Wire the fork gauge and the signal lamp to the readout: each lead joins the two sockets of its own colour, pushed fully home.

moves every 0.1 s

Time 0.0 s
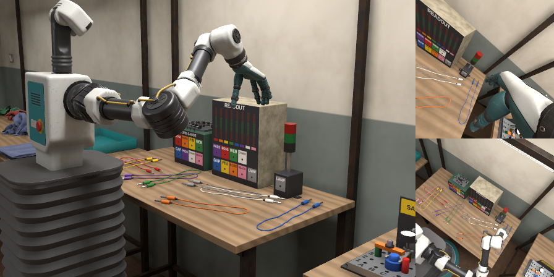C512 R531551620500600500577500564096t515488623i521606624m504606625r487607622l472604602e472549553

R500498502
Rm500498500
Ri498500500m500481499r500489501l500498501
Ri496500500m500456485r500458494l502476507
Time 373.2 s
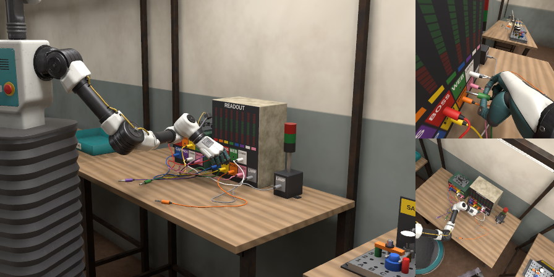C512 R516626712537587531565500424002t518534606i520557608m506546562r490543556l478542551e428586654

Rt501510495i501490495
R499498500t501507496i501493497
hold
Ri500493496
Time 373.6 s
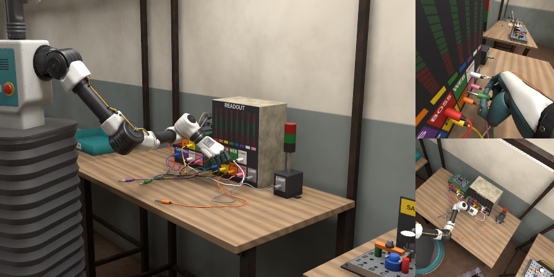C512 R516626712538587531565500424002t519534606i519557608m506546562r490543556l478542551e428586656

hold
hold
R500498500500501500500
R501498500500504500500
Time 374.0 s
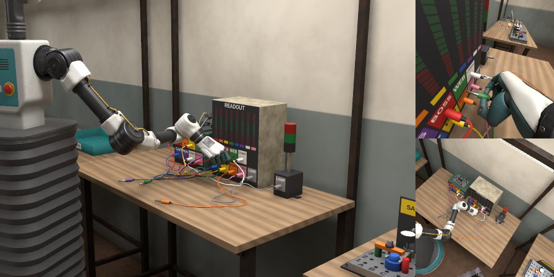C512 R517626712538587531564500423002t519534606i518557608m506546562r490543556l478542551e428586656

R502498502500506500500
R502498502500505500500
R500499501500502500500
R499499500
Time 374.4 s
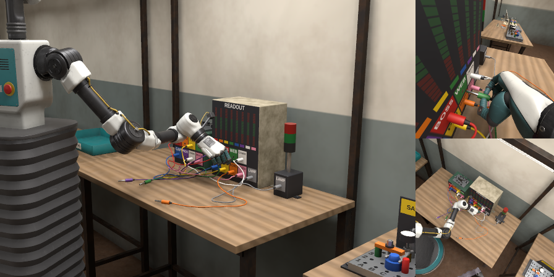C512 R518626713539587529559500420002t519534606i518557608m506546562r490543556l478542551e428586660

hold
hold
R499498501
R500498503
R501498504
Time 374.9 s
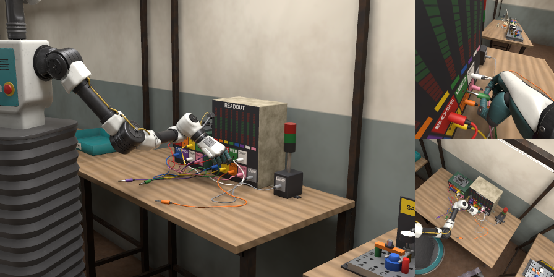C512 R518626713539587529560500420002t519534606i518557608m506546562r490543556l478542551e428587660

R502498504
R502497504
R500495502
R499494502t500508496i502491495
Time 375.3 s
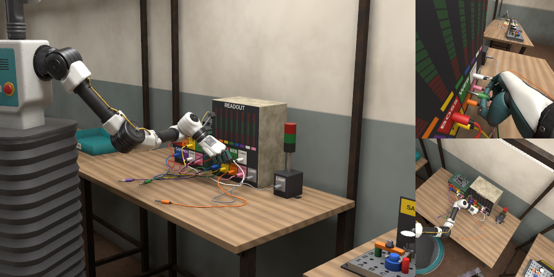C512 R519626714539587529560500420002t519534606i518557608m506546562r490543556l478542551e428587662

R499493502t500510495i502490494
R499493503t500512494i502488493
R499493503t501513493i503487492
R499495503t500509496i502491495
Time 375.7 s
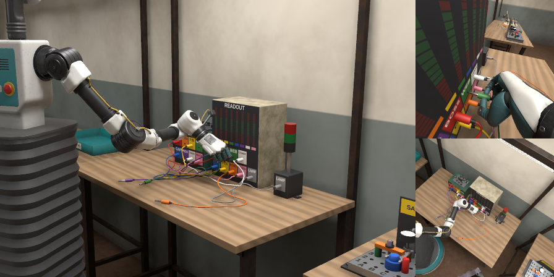C512 R519624715539587529560500420002t518534606i518557608m506546562r490543556l478542551e428586663

R502497503t500507496i502493496
R503499502
Ri501492496
Rt500509496i501491495
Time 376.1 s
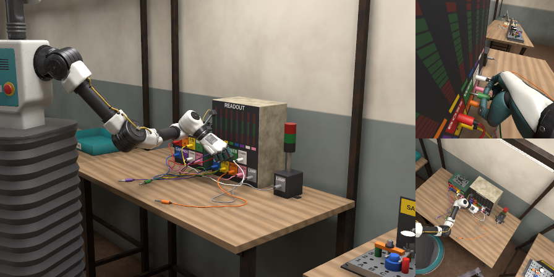C512 R520624716539587529559500420002t518534606i519557608m506546562r490543556l478542551e429586664

Rt500507496i501492496
hold
R499498501t500510495i501490495m500499501
R500498502t501513493i502487492
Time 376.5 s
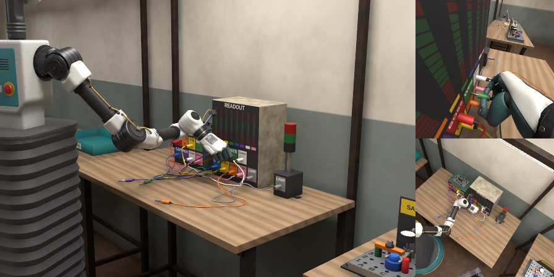C512 R520624716539587529560500420002t518534606i518557608m506545563r490543556l478542551e429586665

R501497503501500499500
R503497505501500498500t501514493
R504498507502500497500i502486492
R505498509502500497500t501517490i502484490
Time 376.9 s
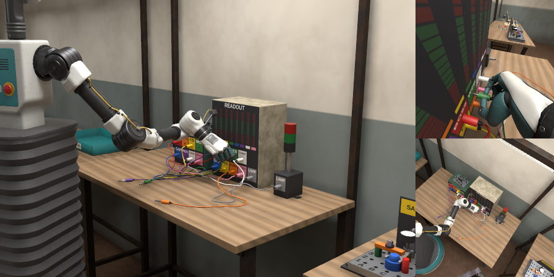C512 R522624718542586531559500419001t518534606i519557608m506545563r490543556l478542551e429586667

R506498510502500497500t502520488i503481488
R508497511502500498500t503522486i505479486
R509498512t503524484i505477483
R509498512501500499500t504526482i506475481
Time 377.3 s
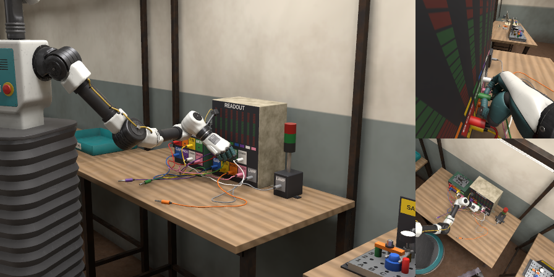C512 R524624720543584532559500419001t517535606i518557608m506545563r490543556l478542551e429586671

R508498511t504526481i506475480
R508498511t505526482i506474480
R508498511
R508498510
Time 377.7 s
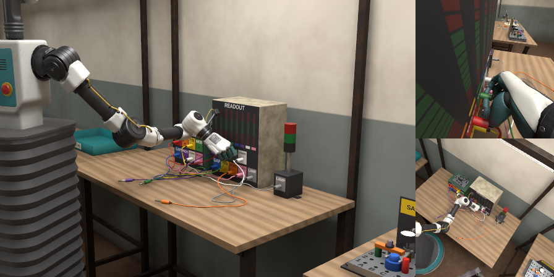C512 R525624721544584532558500419000t514537604i518559608m506545563r490543556l478542551e429585674

R507498510
hold
hold
R502498504t508523485i506474481
